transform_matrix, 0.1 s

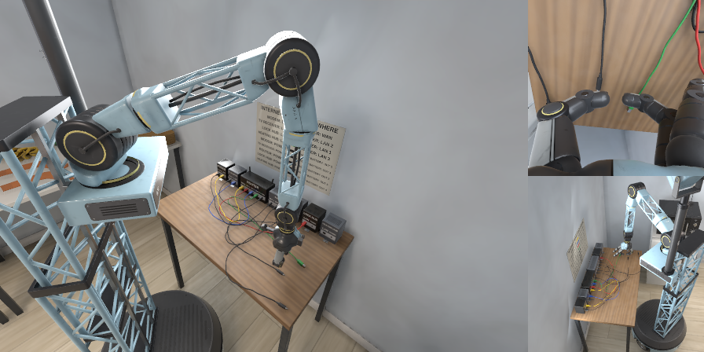R 588 -49 66, 6 6 -100, 67 74 9, 19, tips 0 -22 158, 30 120 161, 0 20 160, -30 124 157. Base. Camera 323 -640 881, 22 81 -55, 97 -23 5
matrix: -0.740 0.670 0.056 0.588 0.673 0.737 0.064 -0.049 0.001 0.085 -0.996 0.066; gripper: 0.019; thumb: 0.000 -0.022 0.158; index: 0.030 0.120 0.161; middle: 0.000 0.020 0.160; ring: -0.030 0.124 0.157
base: 0.000 0.000 0.000

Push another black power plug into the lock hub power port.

matrix: -0.623 0.781 0.041 0.569 0.782 0.622 0.040 -0.072 0.006 0.057 -0.998 0.066; index: 0.030 0.124 0.158; ring: -0.030 0.125 0.157
base: 0.000 0.000 0.001
